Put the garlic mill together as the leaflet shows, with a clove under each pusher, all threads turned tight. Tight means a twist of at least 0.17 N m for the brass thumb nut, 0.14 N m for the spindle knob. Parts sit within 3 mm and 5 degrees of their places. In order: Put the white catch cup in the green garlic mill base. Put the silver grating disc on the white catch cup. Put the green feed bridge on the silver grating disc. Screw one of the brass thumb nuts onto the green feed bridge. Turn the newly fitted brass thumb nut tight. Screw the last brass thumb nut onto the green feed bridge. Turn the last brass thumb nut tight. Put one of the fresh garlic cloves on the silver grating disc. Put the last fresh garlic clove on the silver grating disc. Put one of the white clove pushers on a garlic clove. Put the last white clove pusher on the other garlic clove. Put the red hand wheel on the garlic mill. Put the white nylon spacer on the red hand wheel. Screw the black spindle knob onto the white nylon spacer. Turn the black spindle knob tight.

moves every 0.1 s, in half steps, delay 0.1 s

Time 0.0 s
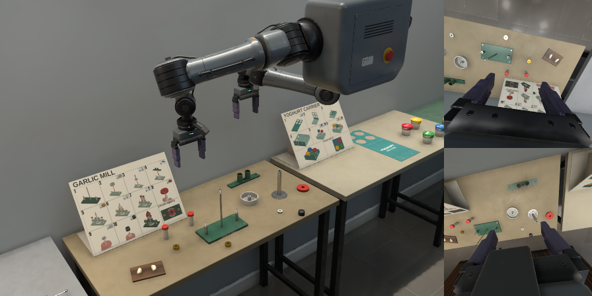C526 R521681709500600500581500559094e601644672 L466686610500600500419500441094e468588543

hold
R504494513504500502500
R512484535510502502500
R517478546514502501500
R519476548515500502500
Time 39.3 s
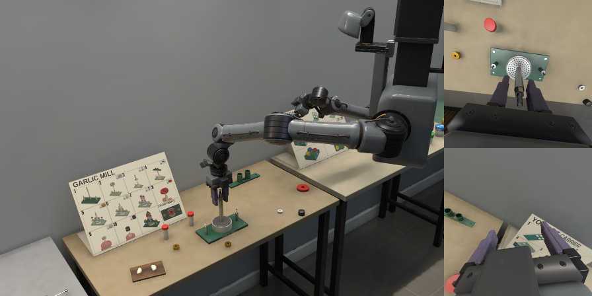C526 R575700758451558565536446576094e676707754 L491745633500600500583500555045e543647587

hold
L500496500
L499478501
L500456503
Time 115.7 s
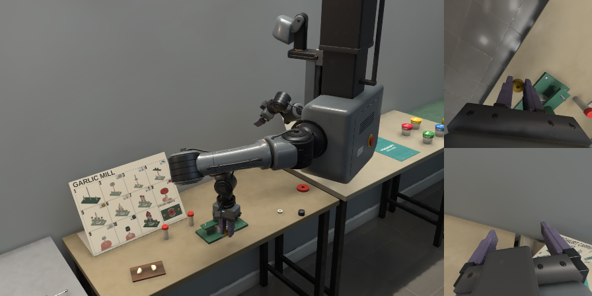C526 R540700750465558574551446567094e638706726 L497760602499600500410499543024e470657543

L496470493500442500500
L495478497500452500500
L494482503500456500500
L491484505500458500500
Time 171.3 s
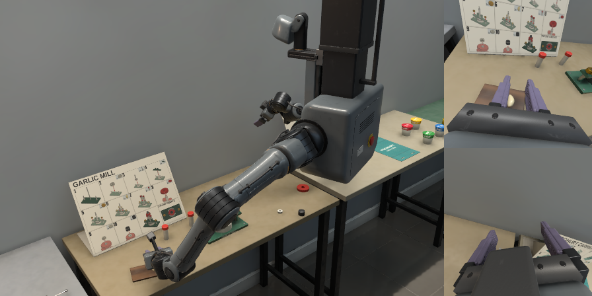C526 R540700750466558574551446567094e638705727 L429760576466542584593500538033e494666502

L493510495
hold
hold
hold
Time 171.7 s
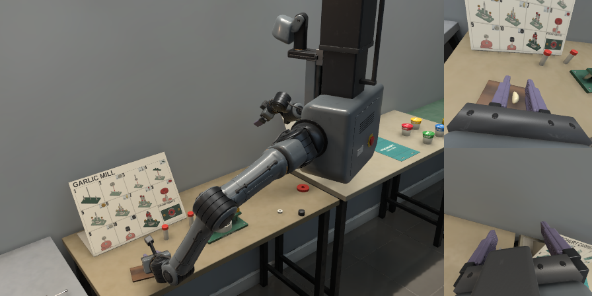C526 R540699750466558574551446567094e638705727 L428762575465542583592500539033e492668504

hold
L501514499
L504528499500498500500
L504536499
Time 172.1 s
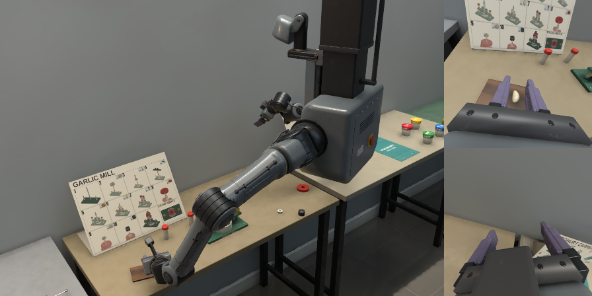C526 R540700750466558574551446567094e638705727 L428764575464542583592500539033e492668505

L503536500
L501532499
L501522499
L500512500
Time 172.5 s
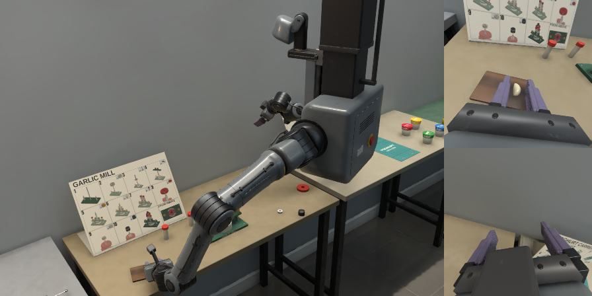C526 R540699750466558574551446567094e638705727 L429772575464542583592500540033e490674509

hold
L500500500
hold
L501500499500500500479
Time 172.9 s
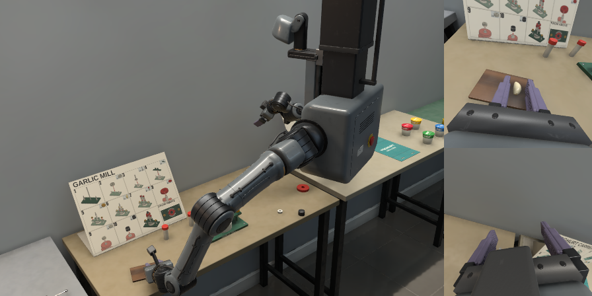C526 R540699750466558574551446567094e638705727 L429772575464542583592500540033e490676509

L500500500
hold
hold
hold
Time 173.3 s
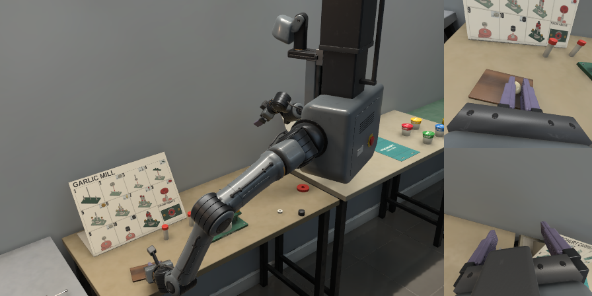C526 R540699750466558574551446567094e638705727 L429772575464542583592500540016e490676509

hold
L500496500
L500478500
L500460500499500499500
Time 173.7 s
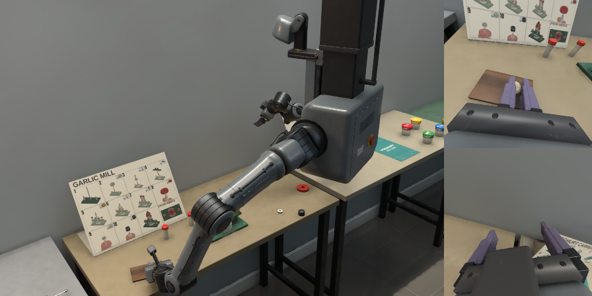C526 R540699751466558574551446567094e638705727 L429770575464542583592500540015e490674508

L504452504496506496500
L512456513493512495500
L517468522490516495500
L521480527489518494500
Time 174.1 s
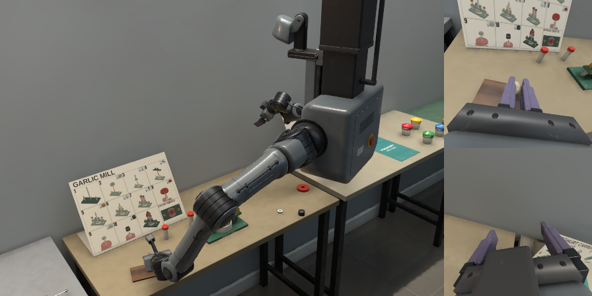C526 R540700750465558574551446567094e638705726 L431762577469546583594499535015e493666503

L528484531485524492500
L533482537479530492500
L536480540476534492500
L537478542476534492500
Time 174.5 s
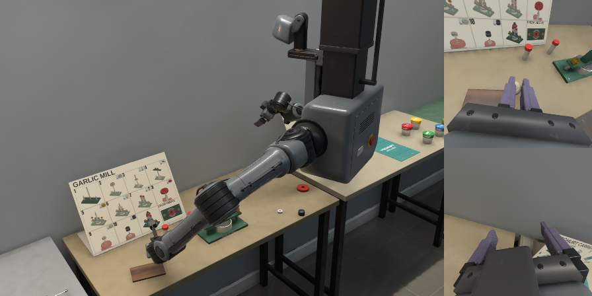C526 R540700750466558574551446567094e638705727 L437758584488558580599497516015e494661501

L537478542476536494500
L539478543475538496500
L539478543472538498500
L539478543470538500500e457476551
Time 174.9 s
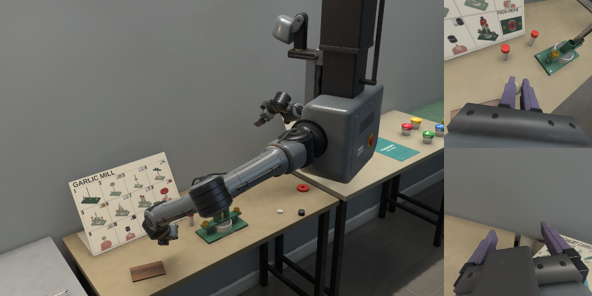C526 R540699750466558574551446567094e638705727 L446753593511572568599494490015e490659505

L540476545472540501500
L537474545471540504500
L540474545470542505500
L539472546470544508500
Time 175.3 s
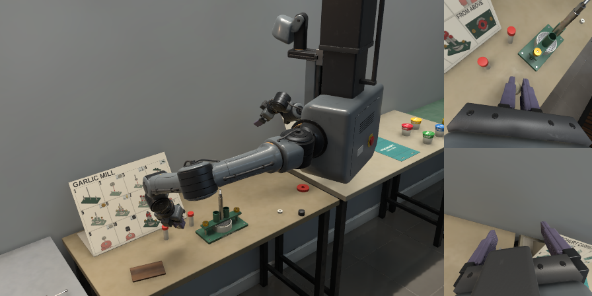C526 R540700750466558574551446567094e638705727 L456747604528586542591491459015e478652521

L537472547470546511500
L538470549469548514500
L540468550472548517500
L540468553472550520500e483446622
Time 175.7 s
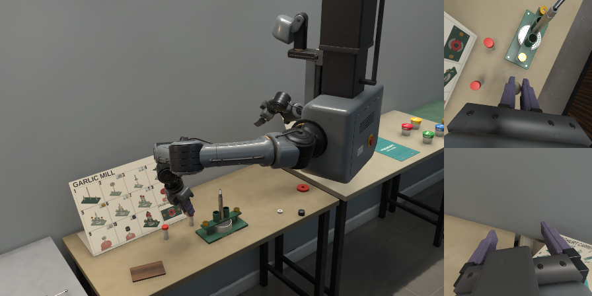C526 R540699750466558574551446567094e638705727 L463741613529595515575488435015e472645537

L537468553473552521500
L537464556476552524500
L535462557479552527500
L535462560480554529500e534438625
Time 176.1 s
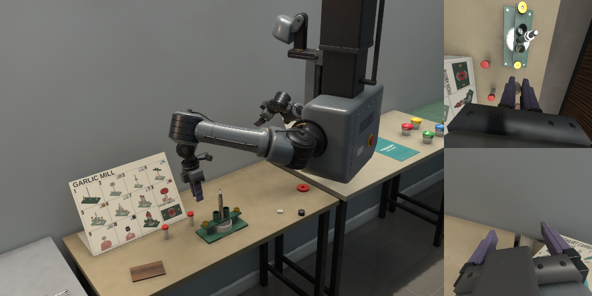C526 R540699751466558574551446567094e638705727 L471733625512599488546484413015e471634564

L534464559484554530500e549432620
L531464556487550530500e554442602
L529470547490542525500e552452582
L531476534493532519500e550456562
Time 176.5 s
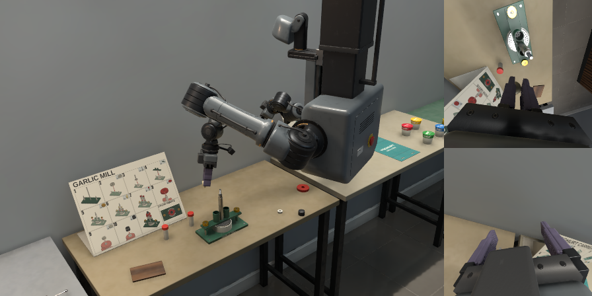C526 R540700751466558574551446567094e638705727 L479725637482596477514480403015e480621589

L546482515498524515500e542464541
L562490498499516511500e528476526
L569502484500510506500
L564518478e514498522
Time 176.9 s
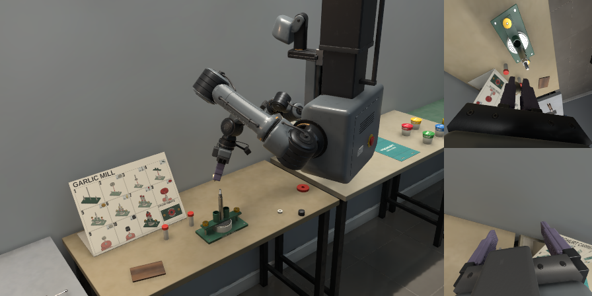C526 R540699750466558574551446567094e638705727 L490722640468593480500478402015e489613600

L546542483e510512526
L526564490
L512578495
L503582500
